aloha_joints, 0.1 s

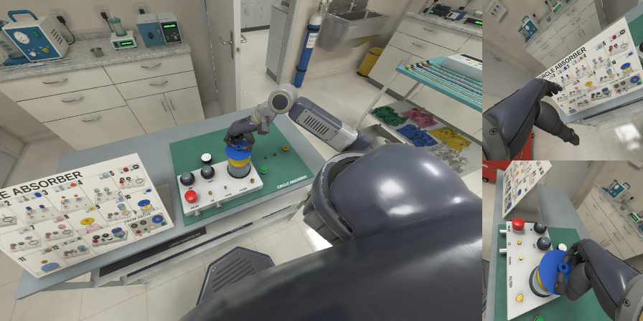R joints 75 68 -78 109 87 -73 -10, 428 -221 176, -9 10 -99, 74 67 0, 10, tips 18 29 106, 18 63 108, 6 45 64, -10 42 57, -22 41 52. L joints -91 -67 146 124 83 -114 16, 319 370 309, 0 0 -100, -100 0 0, 96, tips 15 12 123, 21 -106 124, 4 -106 125, -13 -107 122, -28 -104 102. Torso joints 557. Base. Head -30 54. Camera 95 -37 629, 51 -30 -81, -50 -86 0
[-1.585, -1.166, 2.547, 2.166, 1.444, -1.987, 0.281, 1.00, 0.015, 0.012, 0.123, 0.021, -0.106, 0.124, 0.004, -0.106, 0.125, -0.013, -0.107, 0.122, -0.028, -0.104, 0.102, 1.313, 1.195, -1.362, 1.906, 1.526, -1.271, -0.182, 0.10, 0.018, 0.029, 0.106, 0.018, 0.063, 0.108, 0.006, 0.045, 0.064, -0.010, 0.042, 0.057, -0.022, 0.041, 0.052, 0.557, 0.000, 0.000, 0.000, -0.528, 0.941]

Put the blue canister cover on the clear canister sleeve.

[-1.585, -1.166, 2.547, 2.166, 1.444, -1.986, 0.281, 1.00, 0.015, 0.012, 0.123, 0.021, -0.106, 0.124, 0.004, -0.106, 0.125, -0.013, -0.107, 0.122, -0.028, -0.104, 0.102, 1.312, 1.189, -1.367, 1.902, 1.520, -1.267, -0.186, 0.00, 0.017, 0.031, 0.105, 0.018, 0.059, 0.107, 0.006, 0.045, 0.064, -0.011, 0.042, 0.057, -0.021, 0.041, 0.052, 0.557, 0.000, 0.000, 0.000, -0.528, 0.941]
